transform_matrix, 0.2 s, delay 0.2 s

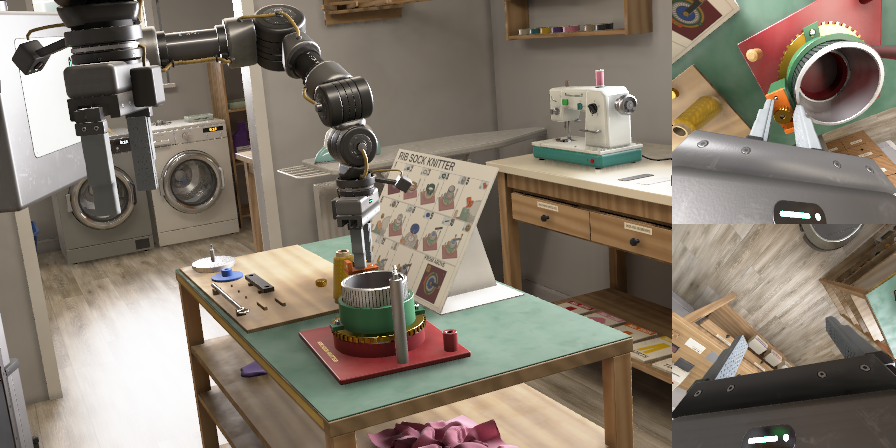R 396 -494 427, 0 0 -100, 0 100 0, 110. L 560 225 145, 0 0 -100, -24 -97 0, 29. Base. Camera 676 -1294 557, -10 97 -22, 99 8 -10
right matrix: -1.000 0.000 0.000 0.396 0.000 1.000 0.000 -0.494 0.000 0.000 -1.000 0.427; gripper: 0.110
left matrix: 0.970 -0.245 0.000 0.560 -0.245 -0.970 0.001 0.225 0.000 -0.001 -1.000 0.145; gripper: 0.029
base: 0.000 0.000 0.000

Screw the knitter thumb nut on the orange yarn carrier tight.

left matrix: 0.900 0.436 -0.001 0.559 0.436 -0.900 0.001 0.230 -0.001 -0.001 -1.000 0.146
base: 0.000 0.000 -0.001
